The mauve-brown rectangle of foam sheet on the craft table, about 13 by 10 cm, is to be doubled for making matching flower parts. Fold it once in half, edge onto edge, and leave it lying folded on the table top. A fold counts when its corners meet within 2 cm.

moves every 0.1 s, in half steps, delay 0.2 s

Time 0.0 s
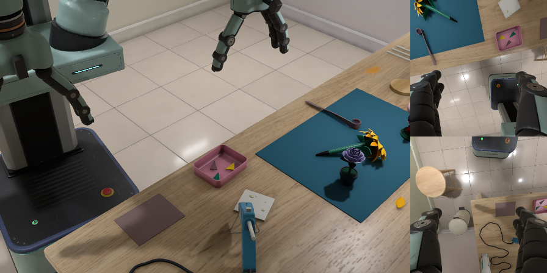C539 R426620408500600500584500555152t500408677i515590678m485590678e359553466 L526630493500600500416500445152t500592677i515409678m485409678e468543558

hold
R506504502t500504500i500497500m500497500
R517512505498498499500t500507500i500493500m500493500
R535528508496496499500t500510500i500490500m500490500
R554544513497494497500t500510500i500490500m500490500
R574562517495492496500t500509500i500490500m500490500
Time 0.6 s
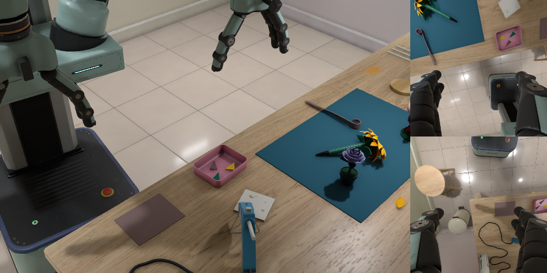C539 R429622408500600499583500555148t500414677i515585679m485585679e360554466 L526630493500600500416500445152t500592677i515409678m485409678e468543558

R594578520493490494500t500507499i500490499m500490499
R606588523493490494500t500506499i500490499m500490499
R608592524493490494500t500506500i500490500m500490500
R598586521495490495500t500507500i500490500m500490500
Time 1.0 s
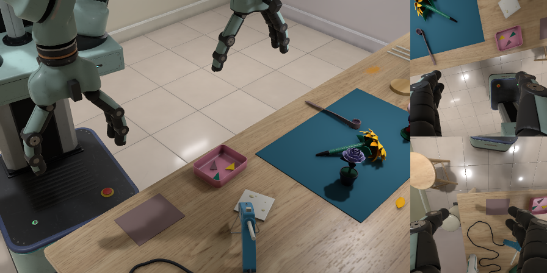C539 R446636412503600496580500561123t500425677i515571678m485571678e369560465 L526630493500600500416500445152t500592677i515409678m485409678e468543558

R581574516497492497500t500508500i500489500m500489500
R559558510499494498500t500508500i500488500m500488500
R542544507499494498500t500508500i500488500m500488500
R528532506t500508500i500488500m500488500
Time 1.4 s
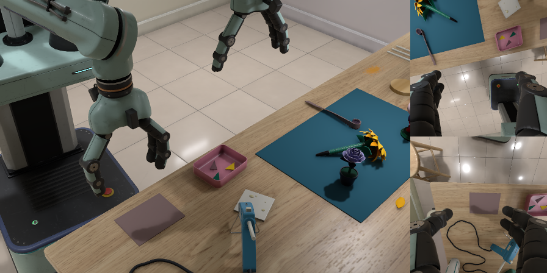C539 R465654416505600494576500565102t500434677i515558678m485558678e385575466 L526630493500600500416500445152t500592677i515409678m485409678e468543558

R517526505t500509500i500489500m500489500
R512516501t500509500i500489500m500489500
Rt500509500i500495500m500495500
Rt500509500i500495500m500495500
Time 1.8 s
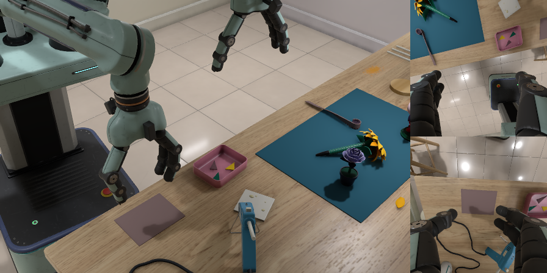C539 R471661417506600494574500567078t500444677i515545678m485545678e390583467 L526630493500600500416500445152t500592677i515409678m485409678e468543558

Rt500510500i500496500m500496500
Rt500511500
Rt500504499i500496499m500496499
Rt500501500i500499500m500499500
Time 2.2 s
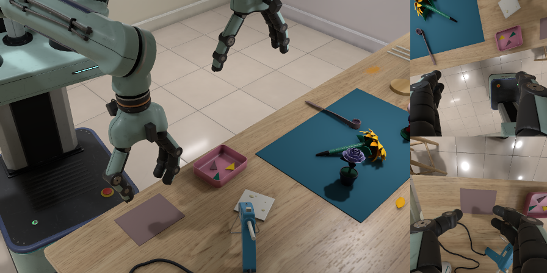C539 R471661417506600493574500567060t500455677i515538678m485538678e391584467 L526630493500600500416500445152t500592677i515409678m485409678e468543558

Rt500501500i500491501m500502500
Ri500492502
Ri500492502
Ri500490501
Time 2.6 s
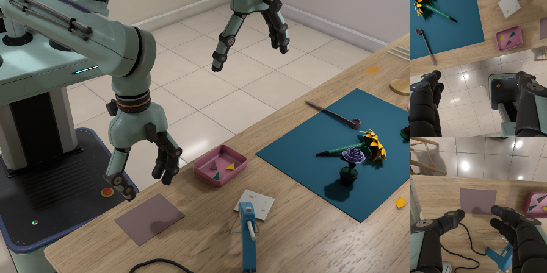C539 R471661417506600493574500567054t500459676i515533679m485537678e391584467 L526630493500600500416500445152t500592677i515409678m485409678e468543558

Ri500489499
Ri500488498
Ri500489498
Ri500493499
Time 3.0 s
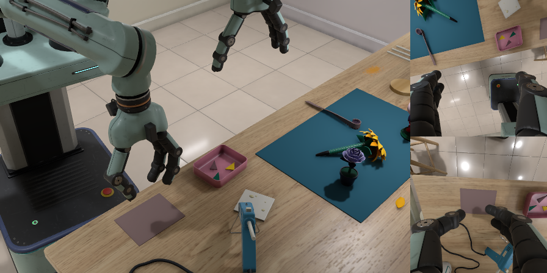C539 R471661417506600493574500567047t500460676i515521679m485539678e391584467 L526630493500600500416500445152t500592677i515409678m485409678e468543558

hold
hold
R501518502502500501500
R505538505505498504500
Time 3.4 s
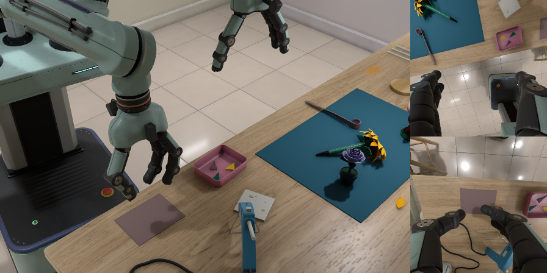C539 R471661417506600493574500567043t500460676i515513678m485539678e391584467 L526630493500600500416500445152t500592677i515409678m485409678e468543558

R507554506507498506500
R507560504505500504500
R503556503503500503500
R502548501
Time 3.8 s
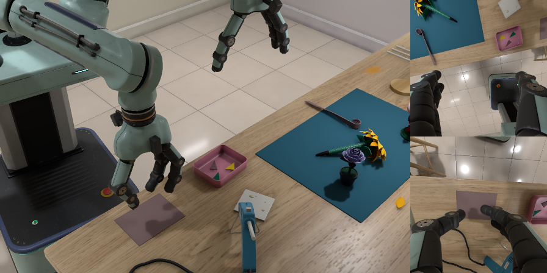C539 R472669418503600497574500567043t500460676i515513678m485539678e394590466 L526630493500600500416500445152t500592677i515409678m485409678e468543558

R502538501
R500526500
R500518500
R500512500
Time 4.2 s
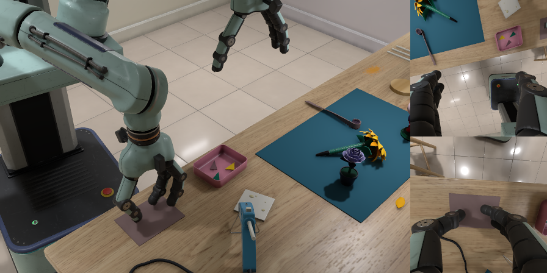C539 R472679419502600498574500568043t500460676i515513678m485539678e396597466 L526630493500600500416500445152t500592677i515409678m485409678e468543558

R500506500
hold
hold
R494504498501508502500
R486504498503518503500
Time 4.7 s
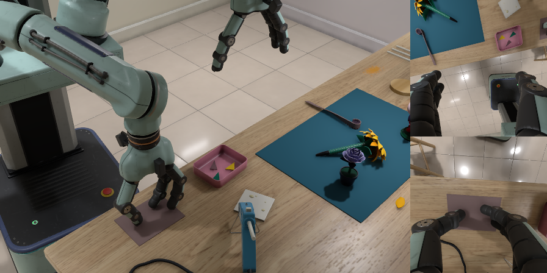C539 R473681419502600498574500568043t500460676i515512678m485539678e396598465 L526630493500600500416500445152t500592677i515409678m485409678e468543558

R476504497503532503500
R468504497501544502500
R457504498502558501500e472444494
R447504498500570500500
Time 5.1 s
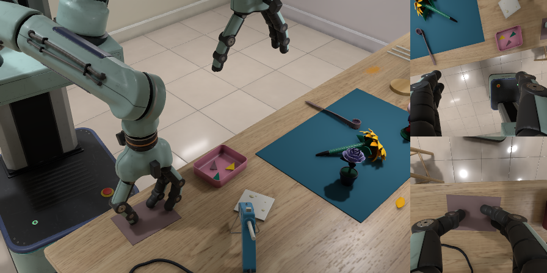C539 R470681418501600500582499557043t500460676i515512678m485539678e395597465 L526630493500600500416500445152t500592677i515409678m485409678e469543558

R441504496499574502500
R443504496501572502500
R451504497500562500500
R459504497500548500500
